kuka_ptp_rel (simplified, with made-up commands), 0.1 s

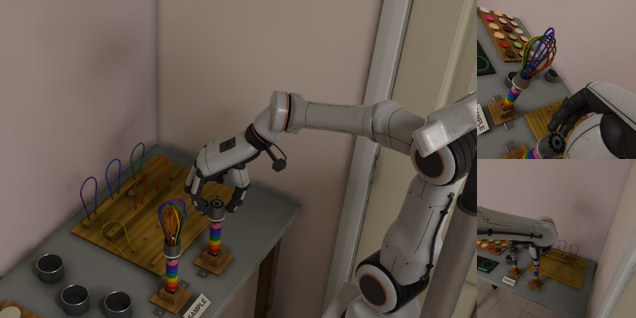R joints 19 -12 128 26 53 -88, 494 -29 182, 0 -1 -100, 86 51 0, 40, tips 21 36 177, 34 97 178, 9 98 178, -14 57 94, -31 55 84. Torso joints 510. Base. Camera -148 1135 1395, 36 -69 -63, -86 -50 6

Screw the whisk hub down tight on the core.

PTP_REL {A1 0.81, A2 2.95, A3 -2.94, A4 -1.65, A5 6.29, A6 -8.95}
GRIP(40.1)
